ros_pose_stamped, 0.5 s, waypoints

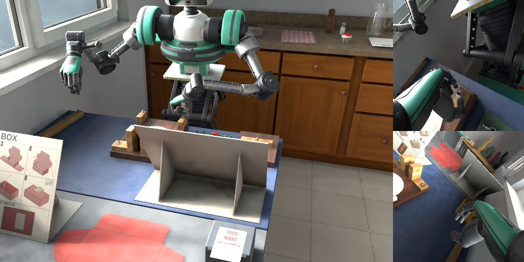R 470 -379 966, 0 0 -100, 98 21 0, 27, tips 15 26 124, 24 68 125, 6 68 125, -10 40 66, -22 39 59. L 322 39 820, -1 0 -100, 51 86 0, 16, tips 17 -26 107, 17 -68 108, 7 -44 72, -10 -39 63, -21 -39 56. Base. Camera 1766 487 1542, -86 -23 -46, -26 97 0
right_pose: {position: {x: 0.4696, y: -0.3792, z: 0.9663}, orientation: {x: 0.628, y: 0.778, z: -0.001, w: 0.000}}
right_gripper: {position: 0.0272}
right_thumb: {thumb_x: 0.0149, thumb_y: 0.0257, thumb_z: 0.1239}
right_index: {index_x: 0.0240, index_y: 0.0679, index_z: 0.1253}
right_middle: {middle_x: 0.0064, middle_y: 0.0681, middle_z: 0.1248}
right_ring: {ring_x: -0.0097, ring_y: 0.0403, ring_z: 0.0657}
right_little: {little_x: -0.0216, little_y: 0.0390, little_z: 0.0592}
left_pose: {position: {x: 0.3215, y: 0.0388, z: 0.8202}, orientation: {x: -0.267, y: -0.964, z: -0.001, w: 0.003}}
left_gripper: {position: 0.0156}
left_thumb: {thumb_x: 0.0172, thumb_y: -0.0255, thumb_z: 0.1070}
left_index: {index_x: 0.0173, index_y: -0.0682, index_z: 0.1082}
left_middle: {middle_x: 0.0066, middle_y: -0.0440, middle_z: 0.0722}
left_ring: {ring_x: -0.0099, ring_y: -0.0391, ring_z: 0.0628}
left_little: {little_x: -0.0212, little_y: -0.0386, little_z: 0.0564}
base: {forward: 0.0000, left: 0.0000, turn_left: 0.000}

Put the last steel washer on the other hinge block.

right_pose: {position: {x: 0.4696, y: -0.3792, z: 0.9664}, orientation: {x: 0.628, y: 0.778, z: -0.001, w: 0.000}}
right_thumb: {thumb_x: 0.0150, thumb_y: 0.0256, thumb_z: 0.1239}
right_index: {index_x: 0.0239, index_y: 0.0671, index_z: 0.1253}
right_ring: {ring_x: -0.0097, ring_y: 0.0402, ring_z: 0.0655}
right_little: {little_x: -0.0212, little_y: 0.0393, little_z: 0.0591}
left_pose: {position: {x: 0.3221, y: 0.0387, z: 0.8668}, orientation: {x: -0.267, y: -0.964, z: -0.001, w: 0.003}}
left_gripper: {position: 0.0153}
left_thumb: {thumb_x: 0.0172, thumb_y: -0.0255, thumb_z: 0.1060}
left_index: {index_x: 0.0172, index_y: -0.0683, index_z: 0.1081}
left_middle: {middle_x: 0.0066, middle_y: -0.0437, middle_z: 0.0735}
left_ring: {ring_x: -0.0099, ring_y: -0.0401, ring_z: 0.0657}
left_little: {little_x: -0.0211, little_y: -0.0389, little_z: 0.0586}
base: {forward: 0.0001, left: -0.0001, turn_left: -0.001}
